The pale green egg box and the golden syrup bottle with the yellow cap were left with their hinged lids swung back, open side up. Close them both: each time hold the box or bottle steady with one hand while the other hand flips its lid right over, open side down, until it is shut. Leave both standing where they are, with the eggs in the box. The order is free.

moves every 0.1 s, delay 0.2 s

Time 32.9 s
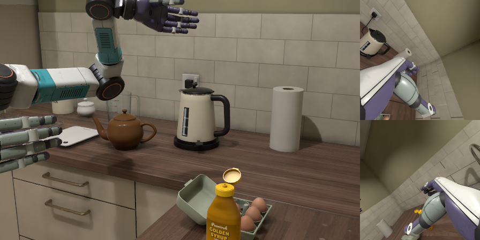C515 R442543399554508584583476449093t515490622i521603619m504605623r487605619l472601598e349613364 L507499519592500461463469412093t515510622i521397619m504395623r487394619l472399598e443553566

hold
R500502500 L500502500e505506494
R500508500e496505495 L500508500e514522485
R501516500e495510491 L501516499e520535476
R501522499e495516492 L501522499e521542473
R500526499e493519495 L501526500e519544472
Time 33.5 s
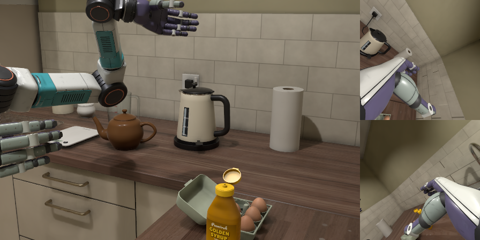C515 R443547399554508584583476449093t515490622i521603619m504605623r487605619l472601598e347615362 L507503519592500461463469413093t515510622i521397619m504395623r487394619l472398598e448562560

R499524500e494519496 L500524500e515539475
R499521501e497518496 L499521500e513533478
R499519500e499517495 L500519500e512529480
R500519500e500518495 L500519500e511527482
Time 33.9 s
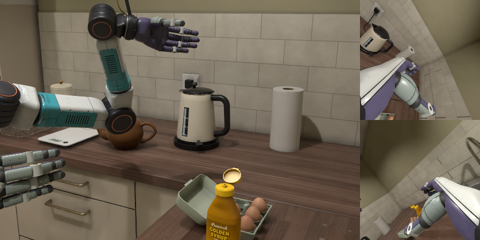C515 R443558399554508584583476449093t515490622i521603619m504605623r487605619l472601598e345624360 L507514519592500461463469413093t515510622i521397619m504395623r487394619l472398598e455580549

R500520500e499518495 L500520500e507523491
R499520500e499518495 L499520500e502519502
R499517501e501517494 L498518501e501515506
R499512501e505514492 L498512501e502510505
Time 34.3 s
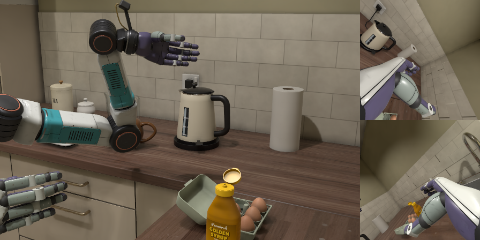C515 R443566399554508584582476449093t515490622i521603619m504605623r487605619l472601598e344630358 L507522519592500461463469412093t515510622i521397619m504395623r487394619l472398598e458588545

Re503506493 Le502503504
R499500500
hold
hold
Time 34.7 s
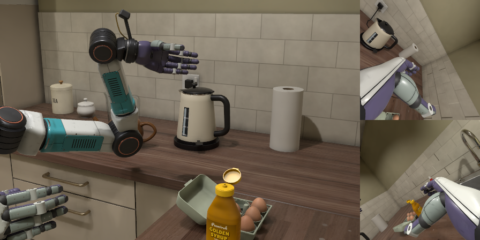C515 R443570399554508584582475449093t515490622i521603619m504605623r487605619l472601598e345636355 L507526519592500461463469412093t515510622i521397619m504395623r487394619l472398598e459593547

L500501500
L500500500
R505502503 L504499493505503498500
R514506505 L510499485511507496500
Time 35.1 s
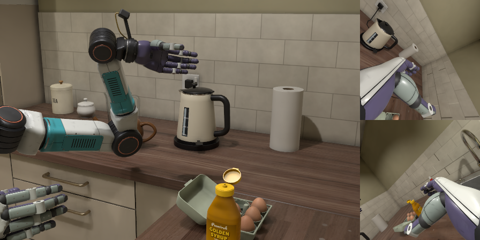C515 R442570399554508584583476449093t515490622i521603619m504605623r487605619l472601598e345636355 L507526519592500461463469412093t515510622i521397619m504395623r487394619l472398598e459593547

R521508505499501501500 L514502481513509495500
R523509507499501502500 L514505480514510495500
R524510508499501502500 L514507480514510495500
R526510508498501502500 L514509481514510494500e490513507
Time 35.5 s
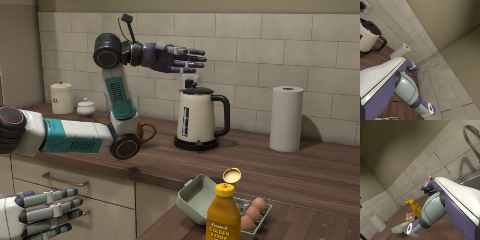C515 R449573401555510583582476449093t515490622i521603619m504605623r487605619l472601598e350637357 L511526512588502452453485413093t515510622i521397619m504395623r487394619l472398598e457595548

R527510507498501503500 L514511481514510494500e489513508
R527510507498502504500 L513512482513509494500e490512506
R526511507498502504500 L513513481513509495500
R526510508498502504500 L513513481514510495500
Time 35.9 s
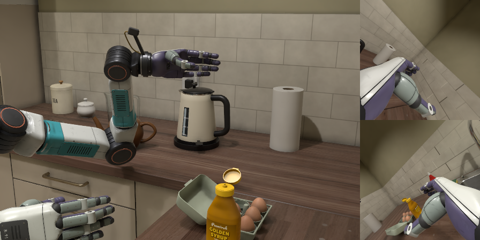C515 R461578405555514582583478448093t515490622i521603619m504605623r487605619l472601598e360638361 L517531503580507440440508421093t515510622i521397619m504395623r487394619l472398598e453601550

R526510508497503505500 L513514482514510495500
R527510508497503505500 L513515482514509494500
R527510508497502505500 L512515482513509494500
R526510508497503506500 L512516482513510495500
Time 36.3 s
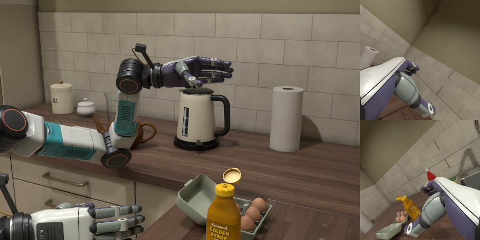C515 R475584409557522579582483446093t515490622i521603619m504605623r487605619l472601598e373638366 L524539493570516430430532437093t515510622i521397619m504395623r487394619l472398598e449606553

R526510509497503506500 L512516482514509495500e494495510
R526510510497503506500 L511516482514509495500
R526510509496503507500 L511517482514510495500
R526510509496503507500 L511518482513510495500
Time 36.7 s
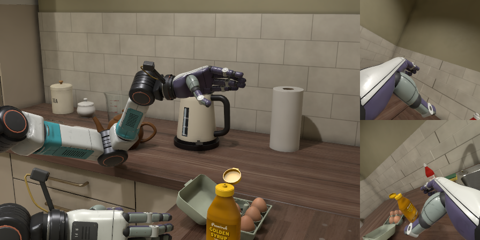C515 R486588412557529577582487444093t515490622i521603619m504605623r487605619l472602598e381636369 L528545485562525426426548453093t515510622i521397619m504395623r487394619l472398598e447605556

R525510510496503507500e522488508 L510518483513509495500
R525510511496504507500e521481499 L510518482514509494500
R525509511495504507500e521474493 L509518482514509494500
R525510511495504508500e521471493 L509519483514509495500
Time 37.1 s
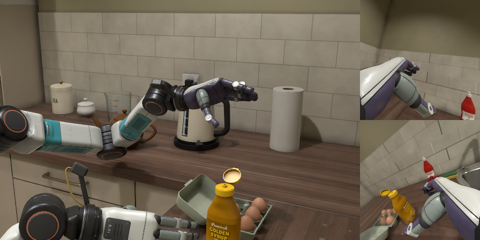C515 R498593416557540572580492441093t515490622i521603619m504605623r487605619l472602598e391632373 L533554477553536424425561476093t515510622i521397619m504395623r487394619l472398598e446601559

R522509512496503508500e521473496 L509519483514510495500
R519508511496503507500e519480503 L508519483513510495500
R517507509496503506500e517487509 L508519483513509495500
R514505508497502505500e514490511 L507519484513508495500
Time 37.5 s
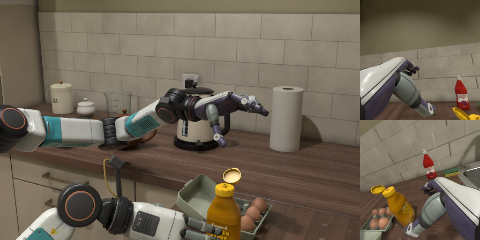C515 R508598421555552566578498437093t515490622i521603619m504605623r487605619l472602598e400620371 L537563469546549426429570502093t515510622i521397619m504395623r487394619l472398598e448595560

R508503505 L504512489509506497500
R502500502500501501500 L501504496
hold
hold
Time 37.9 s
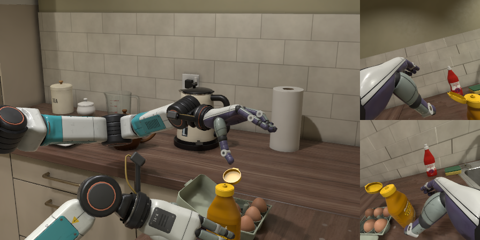C515 R514601424553557562576500435093t515490622i521603619m504605623r487605619l472602598e406615375 L540570463541558429434572520093t515510622i521397619m504395623r487394619l472398598e451591557

L499499500
hold
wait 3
R506504508t500503500i500498501m500497500r500497500l500498501 L500502496
R512510516499500500500t500501500i500499500m500499500r500495500l500497502 L500504492
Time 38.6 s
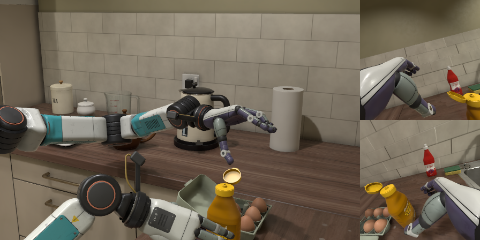C515 R513600424554557562576500435093t515490622i521603619m504605623r487605619l472602598e406615375 L539570463541558429434572520093t515510622i521397619m504395623r487394619l472398598e451591557

R515512520t500513502i500494502m500496501 L501506491
R514511519t500501500i500499500m500499500r500500499l500501499 L501506491
R512508516t500502500i500498500m500499500r500499500l500499500 L500505490500500499500
R511505513t501515500i500492502m500495500 L500505490
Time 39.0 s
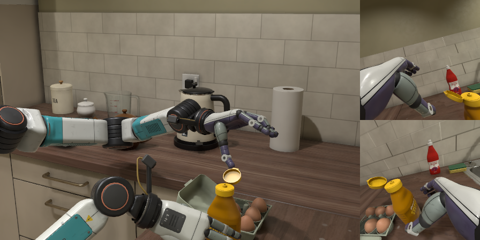C515 R520605432553558562576500435088t515498623i521599620m504602623r488601619l472599600e410615382 L540573459541557429434572520093t515510622i521397619m504395623r487394619l472398598e453594554

R511504513t500498499i500499500m500499500r500499500l501500500e507494509 L500506490
R510503512t500502500i500502500m500499500l500500501e507491505 L500506491
R505502506t500491499l500499501e504494502 L500503495
R501500502l500499500
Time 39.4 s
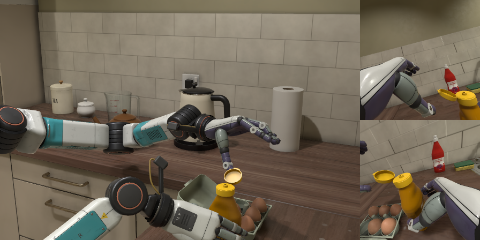C515 R524607437553558562576500435082t515501623i521596621m504600623r488600619l472599600e413614386 L540575455541557429434573520093t515510622i521397619m504395623r487394619l472398598e454596552

Rt500496499
hold
R499499500 L499499500
hold
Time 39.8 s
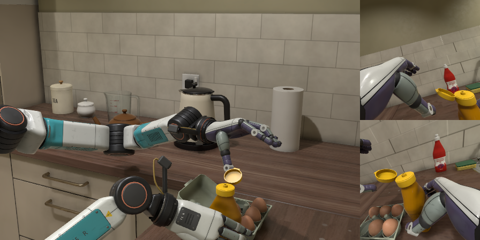C515 R525608438553558562576500435090t515495622i521600620m504600623r488600619l472598600e414612387 L540576454541557429434573520093t515510622i521397619m504395623r487394619l472398598e455597551

L500499500
R501500497 L500500499
R500499498 L500499499
R499499499
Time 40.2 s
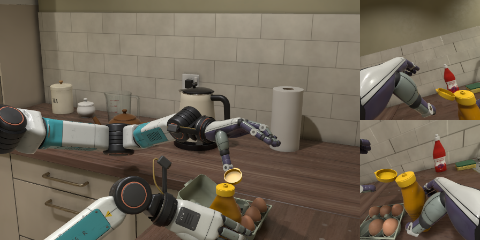C515 R525608438554558562576500435090t515495622i521600620m504600623r488600619l472598600e414612387 L540576455541557429434573520093t515510622i521397619m504395623r487394619l472398598e454597551

R499499500
R499499502 L499500502
Rt500504500i500497501m500498500r500496500l500498501 L499500500
Rt500506500i500496501m500496499r500494500l500496502 L500500496
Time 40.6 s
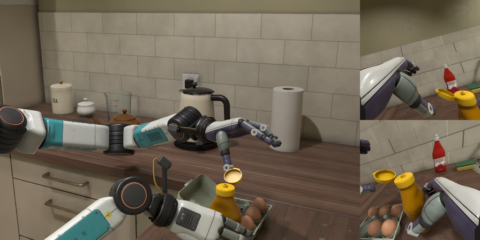C515 R525608437554558562576500435090t515495622i521600620m504600623r488600619l472598600e414612387 L540576454541557429434573520093t515510622i521397619m504395623r487394619l472398598e455597551

Ri500495501m500496500r500494500 L501500493
Rt500505500i500496501m500495500r500494500l500497502 L501500492
Rt500505500i500499500m500495500r500494500l500496502 L501500493
Ri500497501m500495500r500494500 L501501494
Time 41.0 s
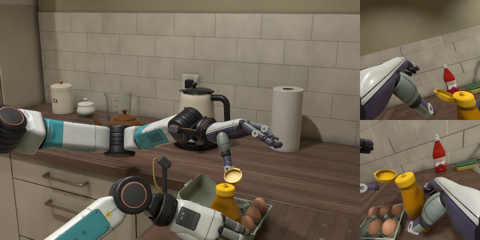C515 R525608438554558562576500435078t515501622i521594622m504595623r488593619l472594602e414612387 L541576452541557429434573520093t515510622i521397619m504395623r487394619l472398598e456598549

Rt500499500m500495500r500494500l500496502 L501501494
Ri500494501m500495500r500494500l500496501 L501500493
Ri500496501m500495500r500494500l500496501 L500496494
Ri500501500m500495500r500495500 L498489495
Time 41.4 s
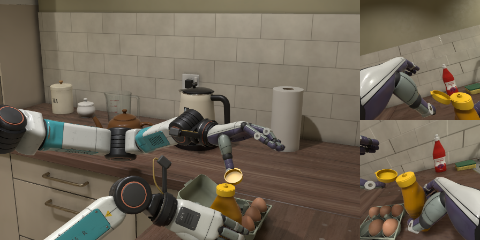C515 R525608438554558562576500435073t515503622i521592622m504589623r488586619l472590604e414612387 L541576450541557429434573520093t515510622i521397619m504395623r487394619l472398598e457599547

Rm500495500r500495500l500501500 L497484494502500502500
Rt500502501i500497501m500499500r500501500l500501500 L498484492506500504500
Rt500508501i500494501l500497501 L497485489508500505500
Rt500511500i500493501m500499500r500502500 L495488485509500505500
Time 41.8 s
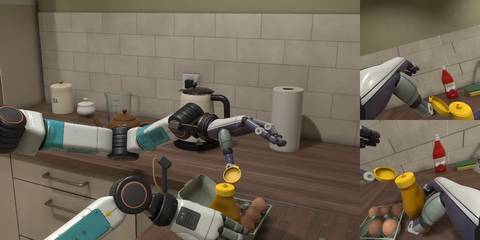C515 R525608438554558562576500435072t515501622i521591622m504585623r488580619l472588605e414612387 L541572447540560431433571522093t515510622i521397619m504395623r487394619l472398598e459598544

Rm500497500 L493491482510500505500
Rt500510499i500492500m500494499r500497500l501496501 L492494480511500506500
L491497479510500506500
Rt499509499 L490502479509500505500
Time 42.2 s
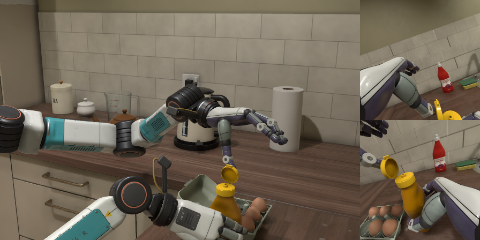C515 R525608438554558562576500435069t516504623i521588623m504586623r488582619l472584606e414612387 L538568440534572440427561532093t515510622i521397619m504395623r487394619l472398598e464592537

Rr500499500 L491507482508499504500
L495509487506499503500
L498510493504500503500
L499511498
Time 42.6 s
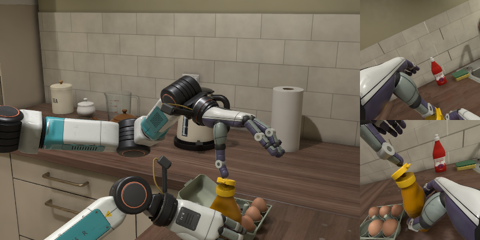C515 R525608438553558562576500435067t516505623i521587623m504586623r488581619l473581607e414612387 L534571431529583452422550539093t515510622i521397619m504395623r487394619l472398598e469588526

L499510501
L500512501
L501514500
R500500499t497508499m500492500 L502516500t496504499
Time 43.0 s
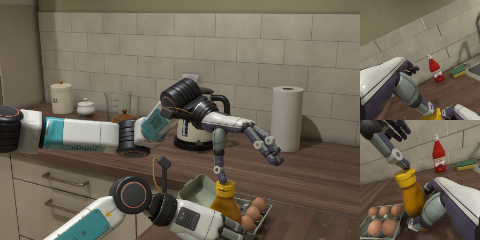C515 R525608437554558562575500434067t516505623i521587622m504587623r488581619l473581607e414612387 L534573431527584453422548540093t518507623i521397619m504395623r487394619l472398598e469588526

R500499500 L503515501t495506499
R501500501 Lt493507498
Lt491509498
Lt490510498
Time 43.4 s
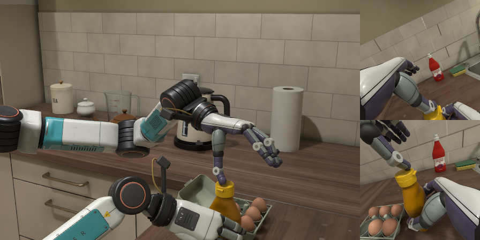C515 R525608437553558562576500435067t516505623i521588622m504587623r487581619l473581607e414612387 L534574432526584453421547540093t521505623i521397619m504395623r487394619l472398598e469589526

L502514497t490511497
R500500499t498504500i500496501m500496500 L502511496t494500499i500503501m500503500r500504500l500502501
Rt501500500i499500500m500499500r500499500 L502504497t496495499i500506502m500507500r500507500l500505503
Rt500499500i500500499m500501500r500501500l500501500 L502494498t498491499i500509502m500510500r500509500l500507503e501495500
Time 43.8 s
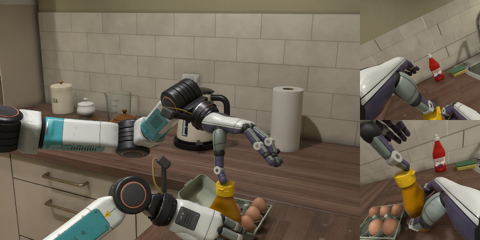C515 R525608438553558562576500435068t516505623i521588623m504587623r487581619l473581607e414613387 L534573432526585453421546540093t517505623i521397619m504396623r487396620l472399599e469588526

Ri500500499 L501480500t499489500i500510503m500511500r500510500l500507503
R500499499t499500500i500501500m500501500r500502500l500502500 L500472508t500490500i500509502m500511500r500510500l501506503
Rt499499500i500502501m500502500r500502500 L502477518498501501500t500497500i500507501m500505500r500510500l500503502
Rt500495499i500505500m500505500r500506500l500505499 L507489527497501503500t500499500i500506501m500505500r500504500l500504502
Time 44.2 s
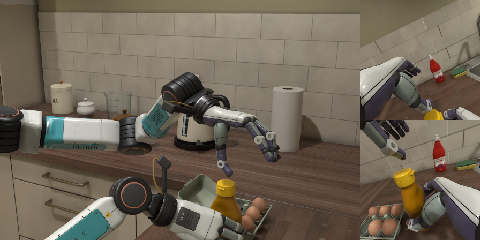C515 R525608437553558562576500435070t516503623i521588622m504588623r487582619l473582606e414613387 L534568432527584453422547540073t515496622i521407622m504407623r488406620l472407602e470586525

Rt499493499i500507499m500508500r500512500l500510497 L510502531497501504500i500504500m500504500r500503500l500502501
R497499497t499493499i500508498m500510499r500512500l500509497 L512510532497501505500t500499500l500504501
R493497492t499493500i500508498m500510500r500513500l500511496 L512513531496501505500t500498500
R487495485t500493500i500508498m500509500r500512500l500508496 L511513528496501504500i500501500m500501500
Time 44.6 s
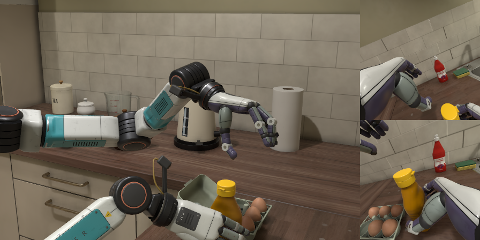C515 R525608437554558562576500435082t516498622i521595622m504595623r487591619l473589604e414613387 L538566444522584450420545540064t515493622i521415623m504414623r488413620l472411604e468584531

R481493479l499508496 L509513526497501504500t500491499i500505500m500503499
R475490480497498498500e485503473 L509514525498501503500t500499500i500499500m500501500l500497499
R471485488491495495500 L508513524498501503500i500498500m500499500l501502501
R470483494487494493500 L509514521498501504500
